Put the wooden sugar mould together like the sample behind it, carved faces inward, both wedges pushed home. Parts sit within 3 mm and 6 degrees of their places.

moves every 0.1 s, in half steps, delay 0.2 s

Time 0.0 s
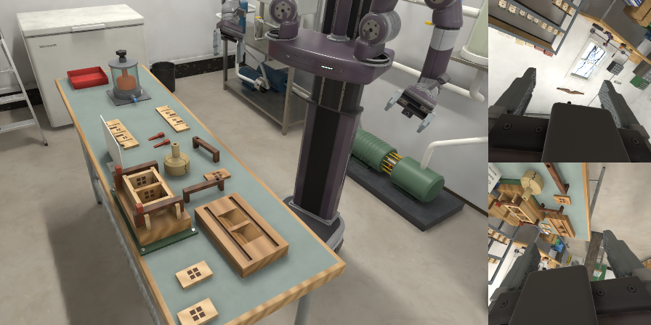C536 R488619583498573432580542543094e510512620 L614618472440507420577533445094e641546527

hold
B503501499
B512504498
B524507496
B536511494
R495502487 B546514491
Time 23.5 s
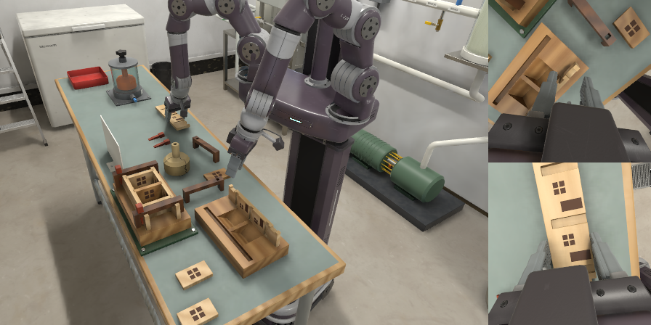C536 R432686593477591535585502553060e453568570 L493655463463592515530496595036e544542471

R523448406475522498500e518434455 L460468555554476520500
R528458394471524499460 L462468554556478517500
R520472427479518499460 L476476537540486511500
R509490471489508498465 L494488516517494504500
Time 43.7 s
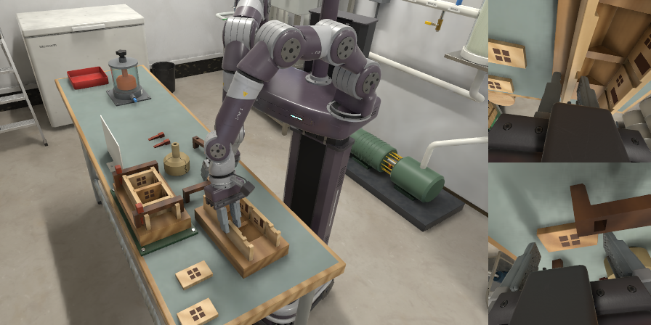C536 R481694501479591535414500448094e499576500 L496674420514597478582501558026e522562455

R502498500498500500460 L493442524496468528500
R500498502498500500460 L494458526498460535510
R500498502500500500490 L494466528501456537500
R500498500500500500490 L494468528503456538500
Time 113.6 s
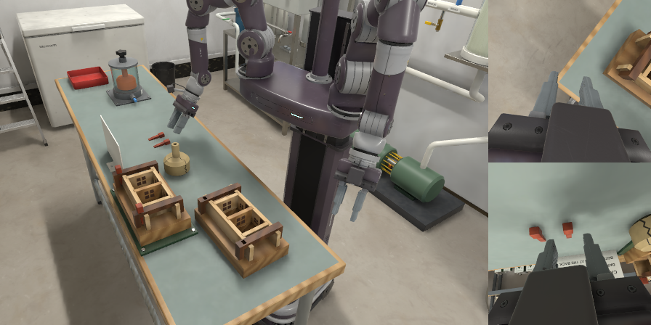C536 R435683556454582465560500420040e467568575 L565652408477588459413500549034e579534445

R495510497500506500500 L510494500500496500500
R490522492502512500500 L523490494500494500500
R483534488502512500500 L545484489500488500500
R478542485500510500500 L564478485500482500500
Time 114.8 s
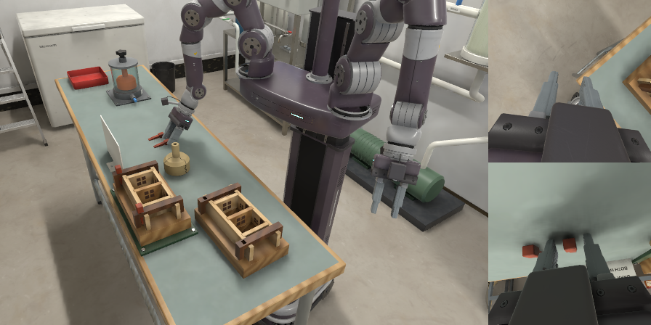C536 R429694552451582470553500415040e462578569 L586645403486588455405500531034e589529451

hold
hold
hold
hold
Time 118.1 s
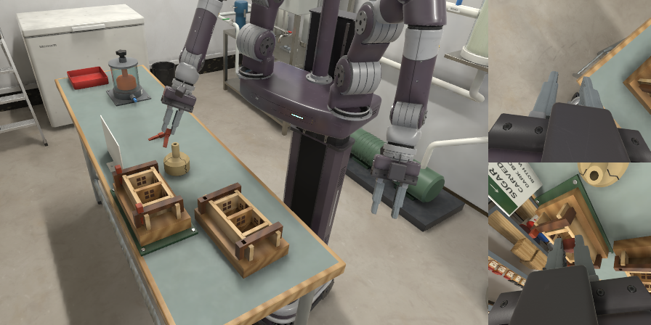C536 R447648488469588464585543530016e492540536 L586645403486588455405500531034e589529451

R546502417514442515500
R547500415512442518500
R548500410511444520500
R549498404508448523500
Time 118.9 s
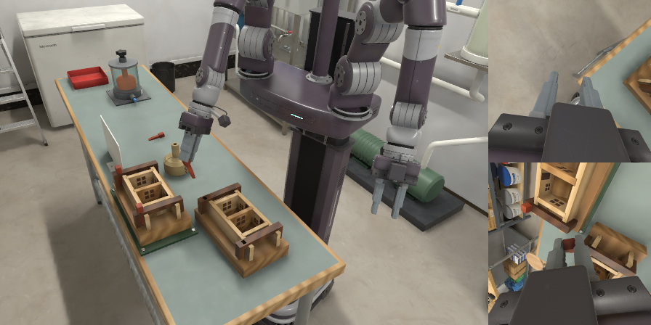C536 R466648452470586458530550581016e499548519 L586645403486588455405500531034e589529451

R550496400504462534500e532546455 Le500500498
R552496399505462536500
R554496401506462535500
R559494405507462537500
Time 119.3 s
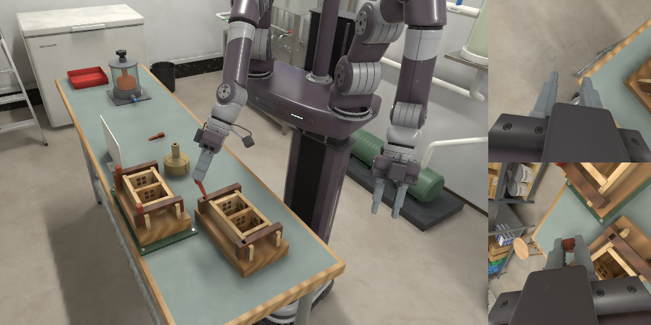C536 R476648430462579452495550586016e506557509 L586645403486588455405500531034e589528451

R567494410507464539500
R578492424509466539500
R587494442509468537500
R580516466507474529500
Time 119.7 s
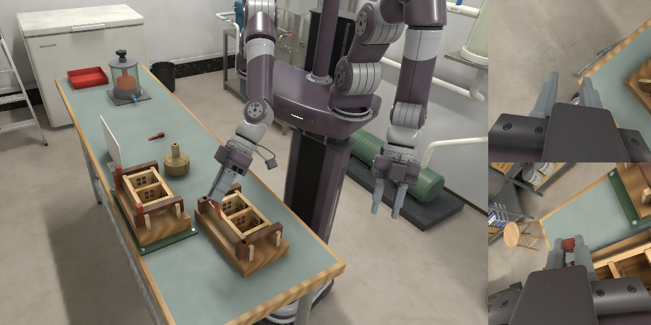C536 R490647412454571447461538584016e515564497 L586645403486588455405500531034e589528451

R563538487505482521500
R534544498503490512500e522548490
R513536501
R501520504500498500500
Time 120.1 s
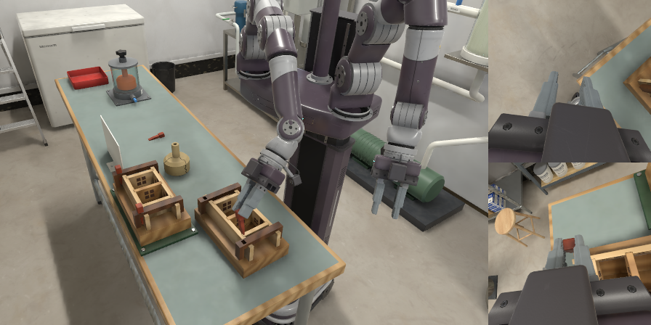C536 R503652407450566444445526579016e523573493 L586645403486588455405500530034e589528451

hold
hold
hold
hold
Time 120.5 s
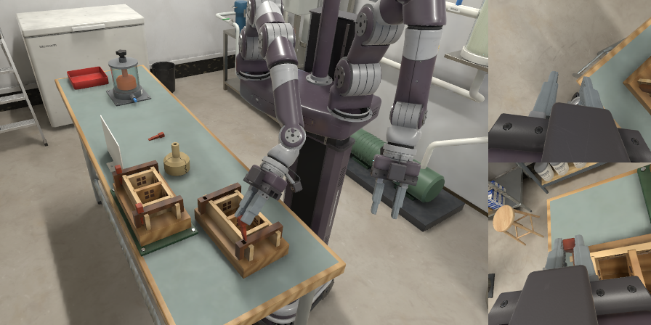C536 R503655407450566443444526579016e523575493 L586645403486588455405500531034e589529451

hold
R499498504 L499498504
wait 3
R501500504
R501504504498502500500
R501508504
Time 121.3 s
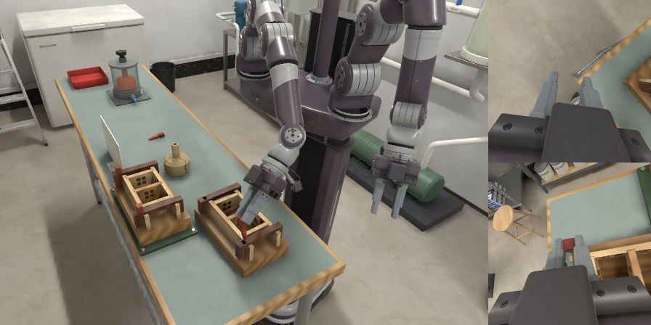C536 R503655407450566443444526579016e523575493 L586645403486588455405500531034e589529451

R499510504
R499508504
R499508504
R499504504503500503500
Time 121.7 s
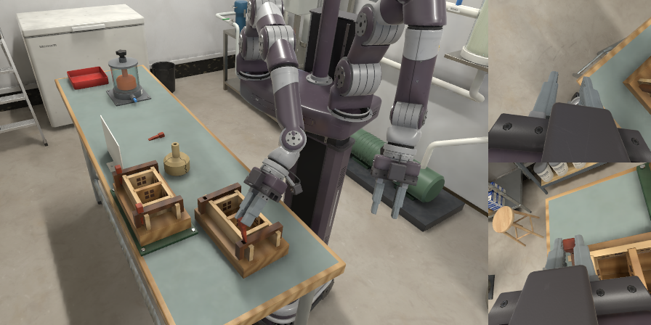C536 R503658407450565443445526579016e523577493 L586645403486588455405500531034e589529451

R499500504508500506500
R502500500512500507500
R503502497513500509500
R505502497513500509500
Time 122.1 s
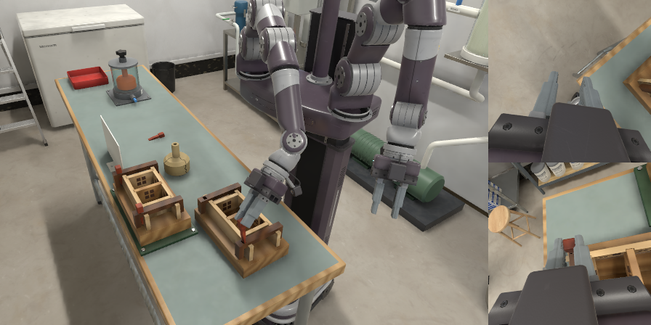C536 R503658407447566447444520580016e524577491 L586645403486588455405500531034e589529451

R505502497513500509500
R503504497513500509500 L499496504
R503506495512500507500
R503506495512500507500
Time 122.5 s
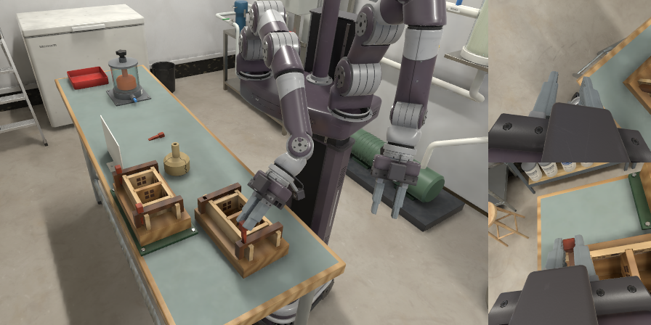C536 R504659405442567454443507582016e527580488 L586645403486588455405500531034e589528452

R503508497510500506500
R504512501
R502514501
R500512502
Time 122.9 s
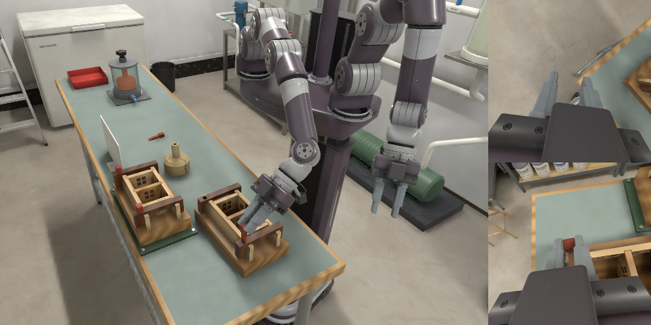C536 R505661405439567458443500582016e528584485 L586645403486588455405500531034e589528452

R500512502
R500514502
R500512502
hold
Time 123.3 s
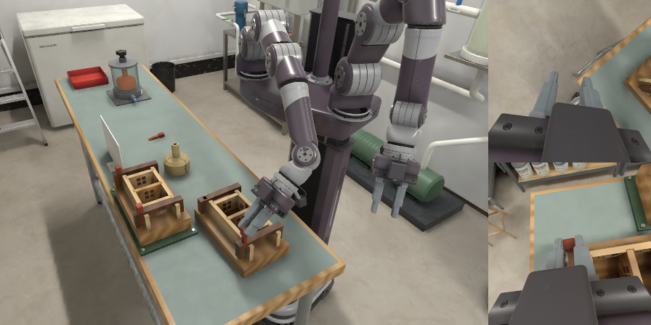C536 R505663404439567458443500582016e528586485 L586645403486588455405500531034e589528452

hold
hold
R500498502500500500500
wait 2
R499498502
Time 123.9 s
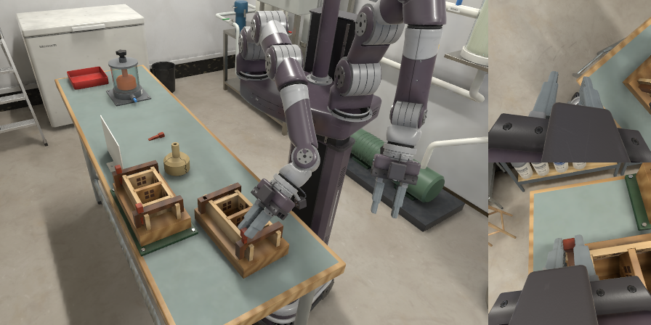C536 R505663404439567458443500582016e528586484 L586645403486588455405500531034e589528452

R500498502500500500500
hold
R501498504
hold
R499498504500500500511
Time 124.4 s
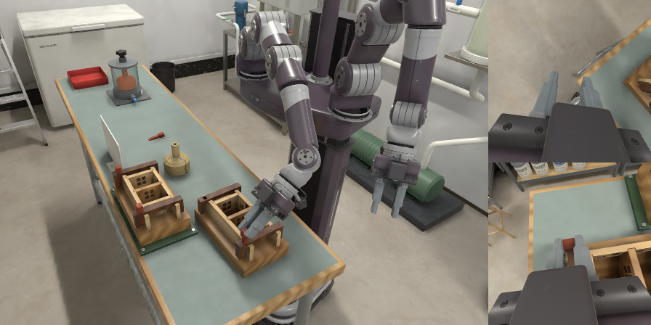C536 R505663404439567458443500582016e528586484 L586645403486588455405500531034e589528452

hold
hold
hold
R500496502
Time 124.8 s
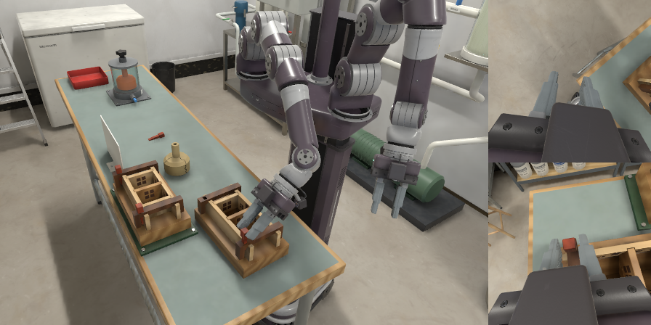C536 R505664405439567458443500582027e528586484 L586645403486588455405500531034e589528452

R500494502499496496500
R499488502501490494500
R499476502502482491500
R500466502503476489500
R498468500505472486500
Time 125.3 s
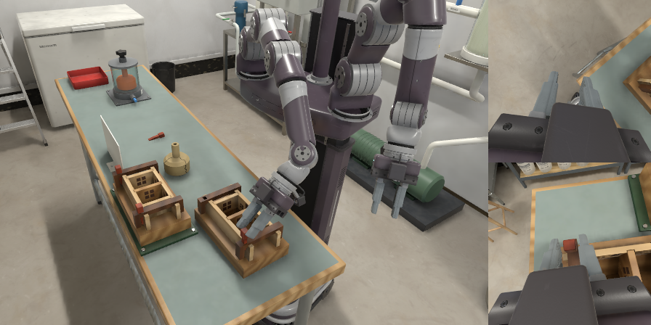C536 R505661404444570455438501578027e526581486 L586645403486588455405500531034e589528452

R496476499507470486472
R497486497507468486500
R497496495507466486500
R494500493507464486500
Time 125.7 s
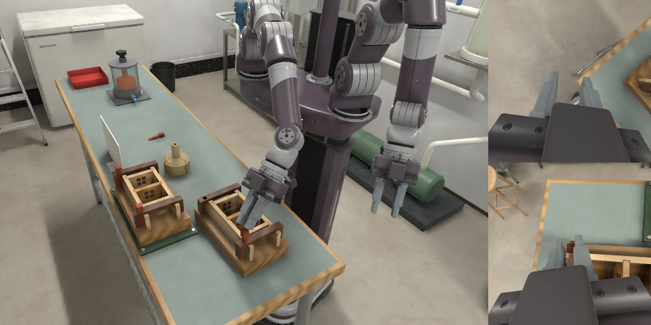C536 R504656404462576447423505563000e520571488 L585645403486588455405500531034e589528452

R494498493504466485500
R494498493503470487500
R497498495502474489500
R498504499500482492500
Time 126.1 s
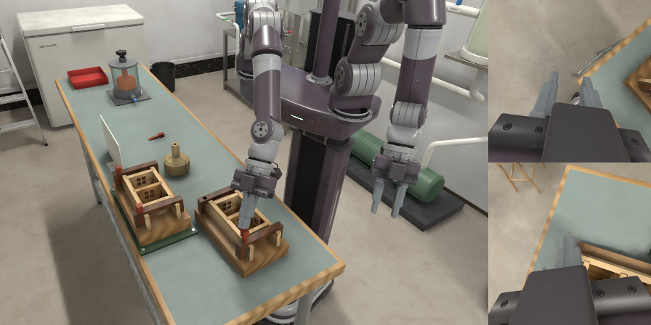C536 R503657402483581444410511543000e513565487 L585645403486588455405500531034e589528452

R499510502499490496500
R499514502500496498500
R501514504
R501514504
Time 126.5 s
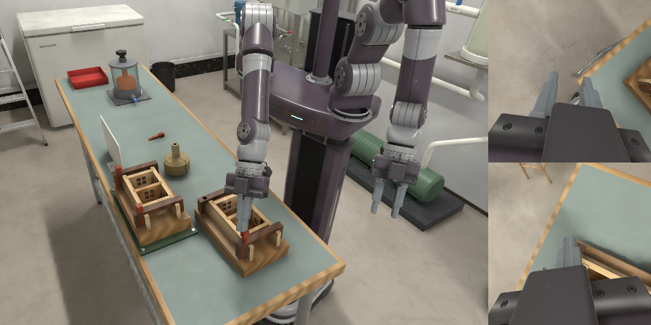C536 R503659401491581443407514535000e510565484 L586645403486588455405500531034e589528452

R501518506
R500522508
R499522506
R499522506
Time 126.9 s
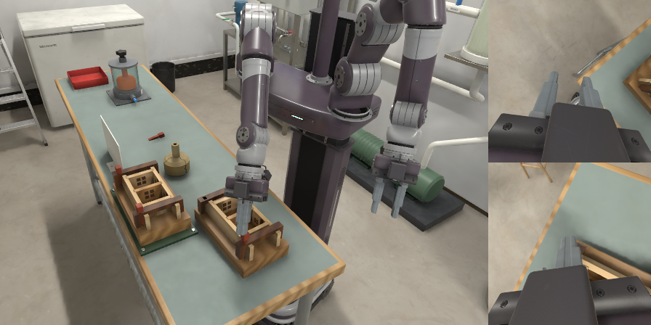C536 R503662401491581442407515535000e510567484 L586645403486588455405500531034e589528452

R502524508
R502522508
R502526510
R503532512
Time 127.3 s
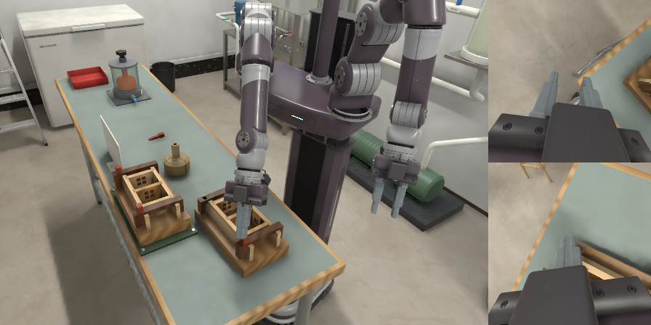C536 R503664401491581441407515535000e510570485 L585645403486588455405500531034e589528452

R503538512 L500500500
hold
R503538514
hold
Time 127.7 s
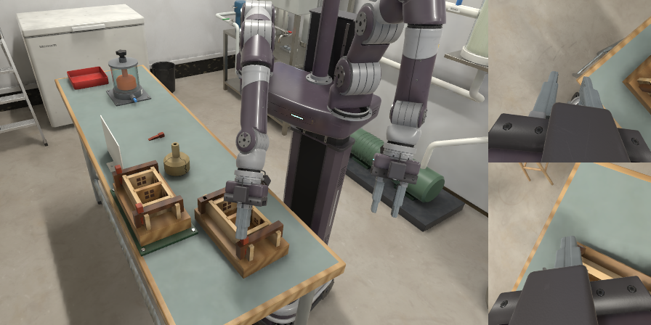C536 R503664401491580440407515534000e510572485 L586645404486588455405500531034e589529451

hold
R503526514
R504508516
R497478521507504496500
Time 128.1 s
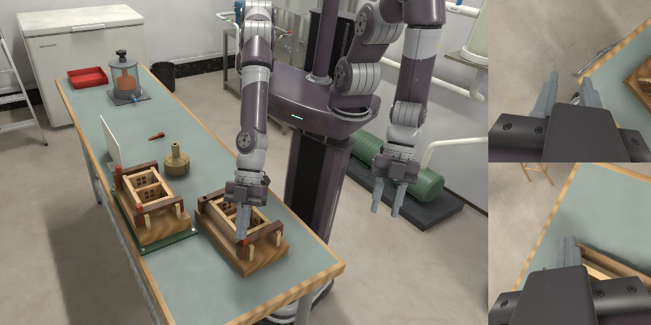C536 R503664401491580440407515534000e510572485 L586645404486588455405500531034e589529451

R483448533504510493500
R460446555500522484500
R439474580499534478540
R430496593498542474500
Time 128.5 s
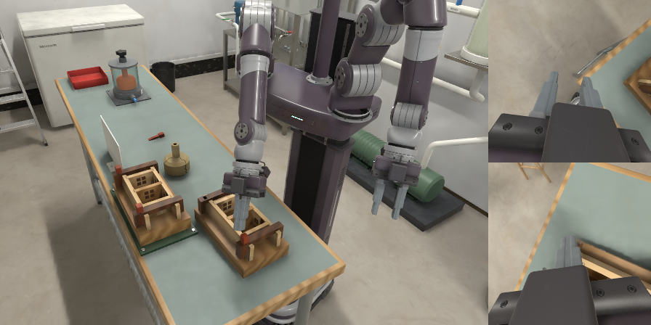C536 R497656409491582443413522544000e507561488 L586645403486588455405500531034e589528452

R432502593498546474500
R438502593497550472500
R442502592497552472500
R446502591498554474500
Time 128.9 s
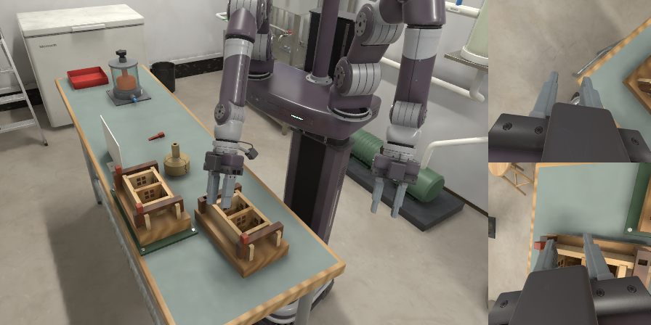C536 R485657425489582444434536566040e501558502 L585645403486588455405500531034e589528452

R448500591498556474500
R448500591496556474500
R448500591496556474500
R449500588494556475500
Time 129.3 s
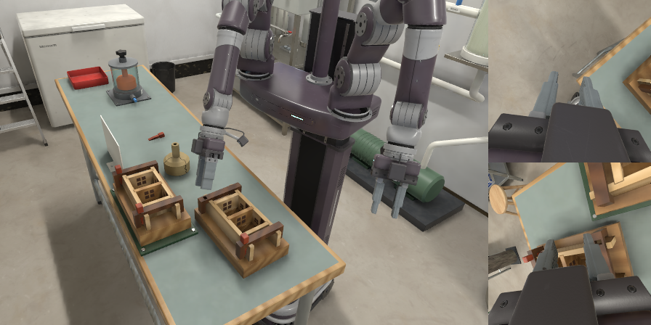C536 R472657445484583447477549584040e498556515 L586645403486588455405500531034e589528451

R450500590492556475500e487484546
R452500592492554475500
R453500594492554477500
R455500595492556477500
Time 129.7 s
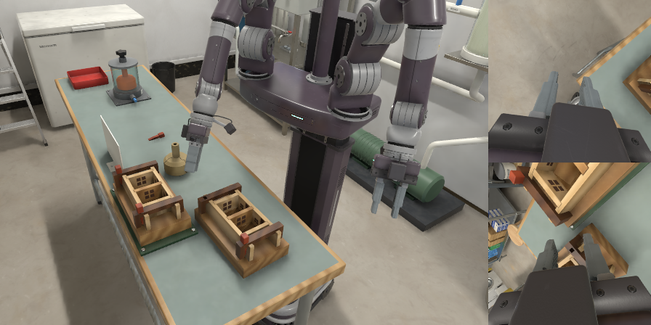C536 R464657461479583449514554583040e494552524 L586645403486588455405500531034e589528451

R455498595490556478500e479478532 Le500500502
R456498597489556478500
R458500601489556478500
R461502602488556476500
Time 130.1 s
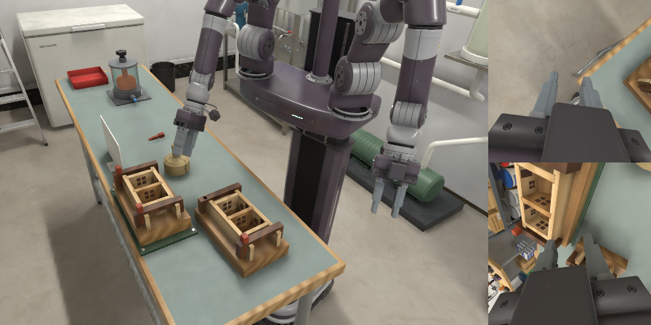C536 R454657481474583452553554565040e490547531 L586645403486588455405500531034e589528451

R461500602489556478500
R461500604487558479500
R463500604487556479500
R466500605485556479500
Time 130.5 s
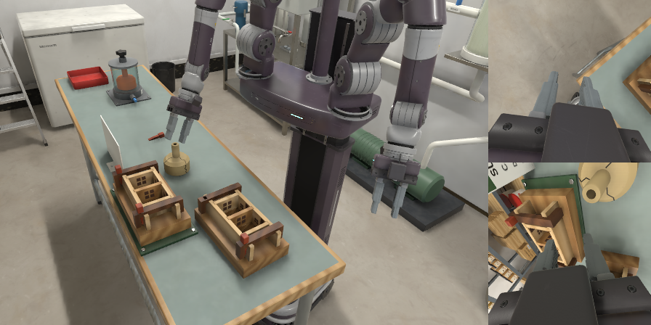C536 R446657501469584455581548533040e484544539 L586645403486588455405500531034e589528451

R466502607485556481500
R467504609485556481500
R469510608483556481500
R469516608483556481500
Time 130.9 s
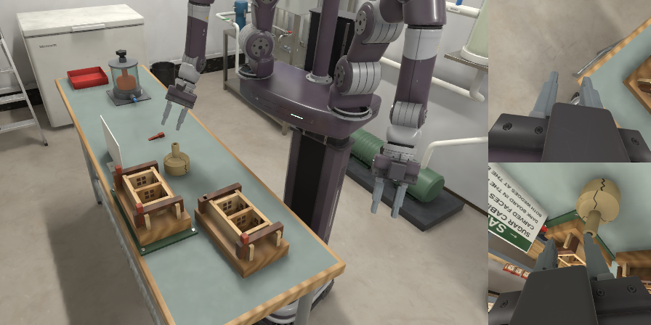C536 R439657526464583458593535488040e476543550 L586645403486588455405500531034e589528451

R468524606481556482500
R470534606481554482500
R471544604482552484500
R474554599484550485500
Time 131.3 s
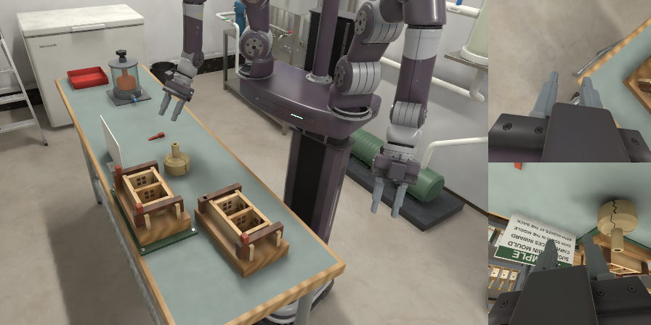C536 R432663547459582461584518449040e468547565 L585645403486588455405500531034e589528451

R479564592485546487500
R484570578487538489500
R489570564489532490500
R492554545492522494500
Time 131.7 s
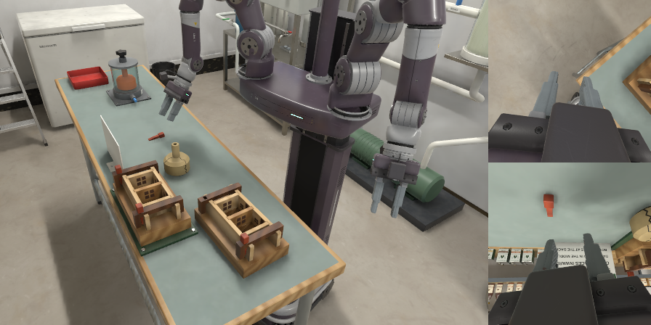C536 R428677565455582464567504426040e461560581 L585645404486588455405500531034e589528451

R496536528495514497500
R499516513
hold
R502500501502502500500
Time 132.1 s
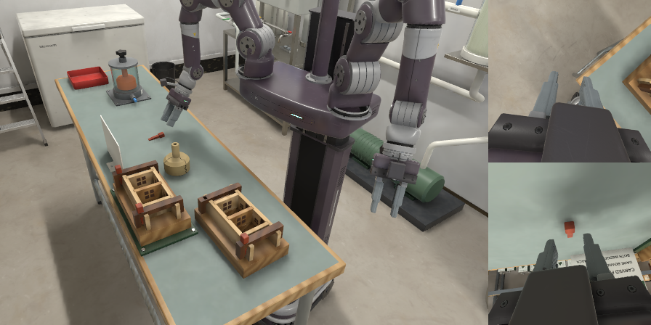C536 R427683570454582465560500420040e459568587 L585645404486588455405500531034e589528451

hold
hold
hold
hold
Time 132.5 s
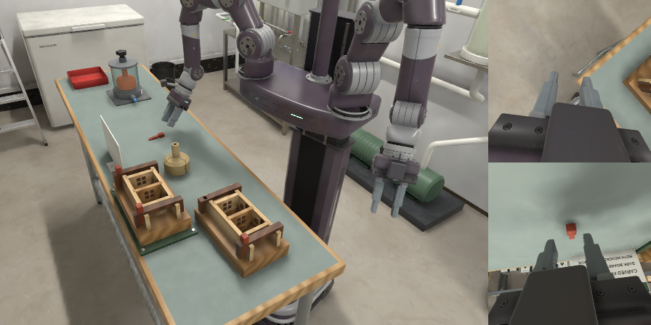C536 R427683570454582466560500420040e459568587 L585645404486588455405500531034e589528451

R501498498
hold
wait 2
R496510493500504500500
R491522488500510500500
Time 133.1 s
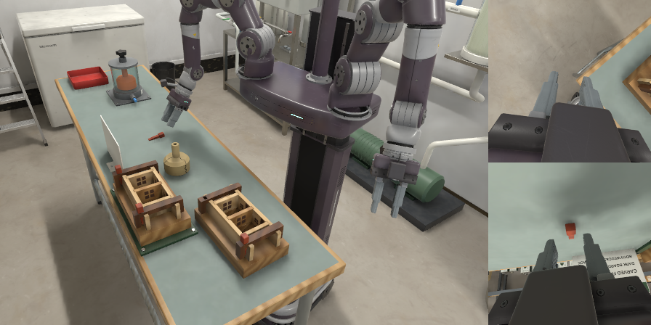C536 R427683570454582466560500420040e459568587 L585645403486588455405500531034e589528451

R483534481500510500500
R479542480500508500500
R482538484500506500500
R485526489
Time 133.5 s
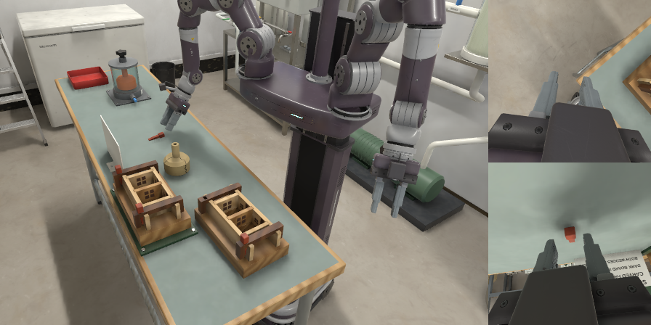C536 R423690566452582468555500416040e456575583 L585645403486588455405500531034e589528451

R493512496
hold
R502498500
R502498500500500500460
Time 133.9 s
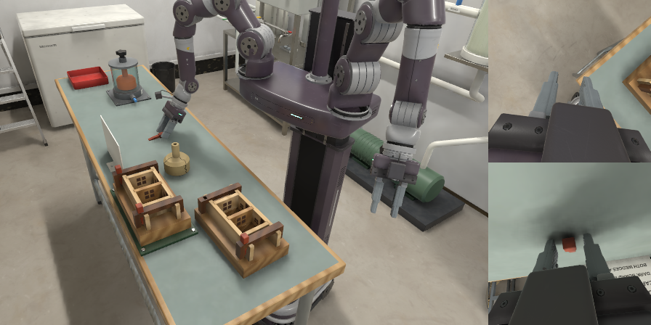C536 R421694565452582469553500415040e454578581 L585645403486588455405500531034e589528451

hold
hold
hold
hold
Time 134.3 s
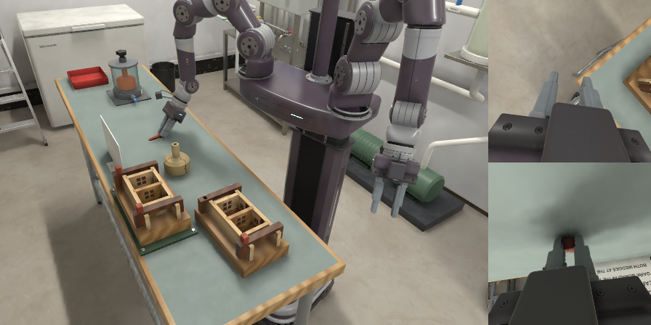C536 R421694565452582469553500415016e454578581 L585645403486588455405500531034e589528451

hold
R500486500
R500468500
R501442496502496500500
R502420489506492499500
R504404474511486495500
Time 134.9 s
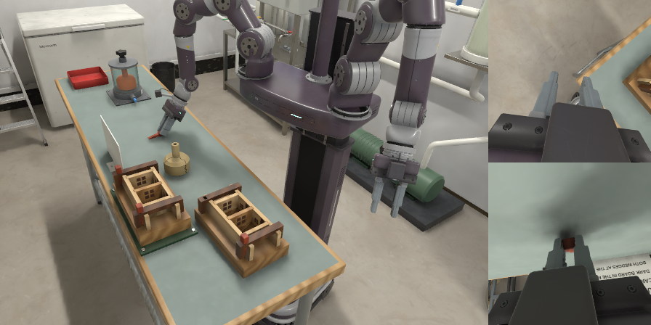C536 R421688565452582469554500416016e455572580 L585645404486588455405500531034e589528451

R509400461514478490500
R511402452518470489500
R512408448520466487500
R518418438521460485500
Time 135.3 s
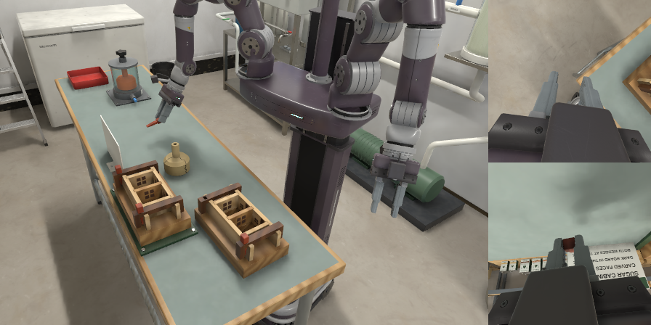C536 R423670559459587472563505423016e461550570 L585645403486588455405500531034e589528451

R522432431521454483500
R522452431520452481500
R521470435516454482500
R523478435514452480500
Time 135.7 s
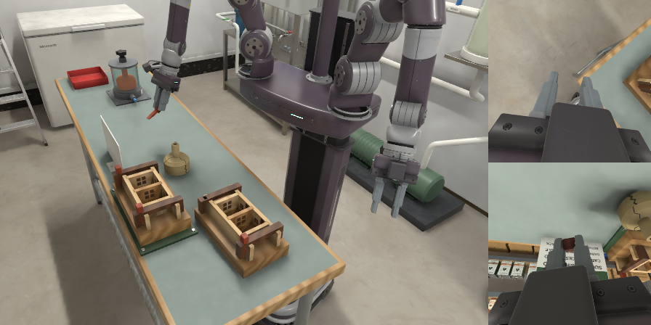C536 R427654546476594476584507446016e463534557 L586645403486588455405500531034e589528451

R529482433516448480500
R532488435515446478500
R532490435513446476500
R531494433508446475500
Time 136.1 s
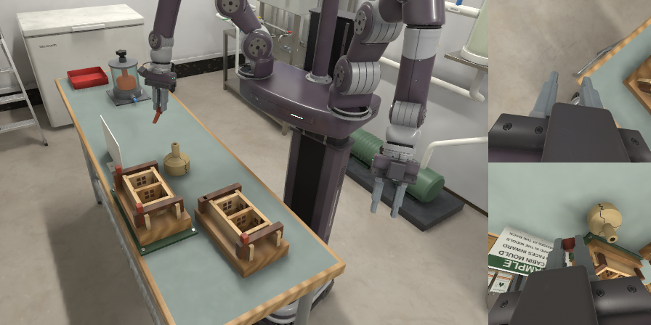C536 R432650532497599483598499479016e464532545 L585645403486588455405500531034e589528451

R531496431504446474500
R533498430501446477500
R534498428498444482500
R538498427493442487500
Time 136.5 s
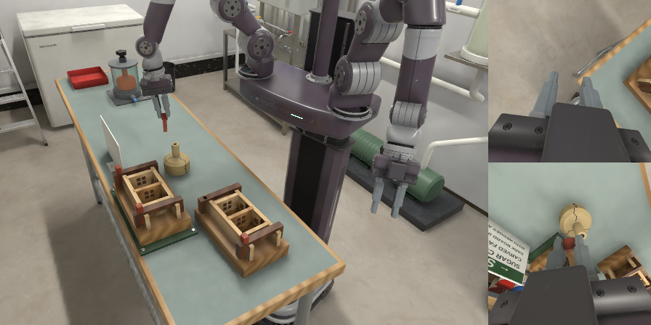C536 R438648517519598493597482517016e462536534 L585645403486588455405500531034e589528451

R537498425490442492500
R537498425487442497500
R539500425484442502500
R540500427481444509500
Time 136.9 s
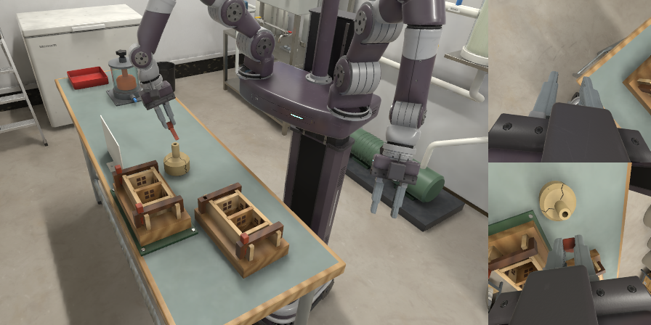C536 R446648502528596500580477555016e465539523 L585645403486588455405500531034e589528451

R538500429479446515500
R537498433478448520500
R536498436479450524500
R533498439482452529500
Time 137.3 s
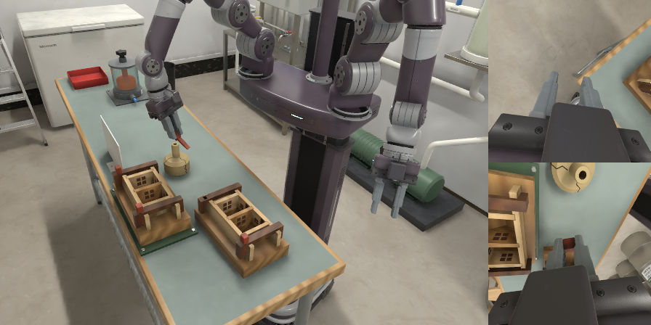C536 R454648485518598498549493587016e473537515 L585645403486588455405500531034e589528451

R531498441483452533500
R532498443486454536500
R531496447489456540500
R529494450493460541500
